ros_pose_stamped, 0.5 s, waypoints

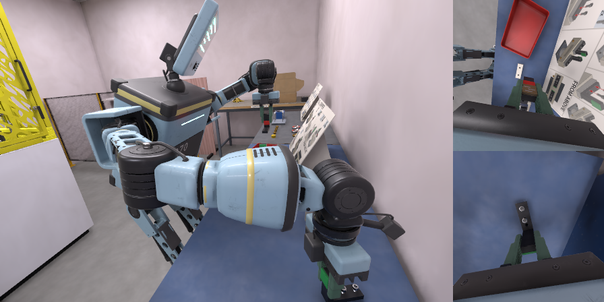R 635 -369 44, 0 0 -100, 46 -89 0, 24. L 400 219 220, 0 -1 -100, 100 6 0, 24. Base. Camera 595 -678 430, -39 85 -35, 92 38 -10
right_pose: {position: {x: 0.6349, y: -0.3690, z: 0.0441}, orientation: {x: 0.972, y: 0.235, z: 0.001, w: 0.000}}
right_gripper: {position: 0.0237}
left_pose: {position: {x: 0.4003, y: 0.2190, z: 0.2203}, orientation: {x: 0.684, y: 0.729, z: -0.002, w: 0.003}}
left_gripper: {position: 0.0237}
base: {forward: 0.0000, left: 0.0000, turn_left: 0.000}

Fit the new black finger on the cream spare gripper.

right_pose: {position: {x: 0.6261, y: -0.3555, z: 0.1448}, orientation: {x: 0.992, y: 0.129, z: 0.000, w: 0.000}}
right_gripper: {position: 0.0000}
left_pose: {position: {x: 0.4005, y: 0.2195, z: 0.2200}, orientation: {x: 0.684, y: 0.729, z: -0.001, w: 0.001}}
left_gripper: {position: 0.0000}
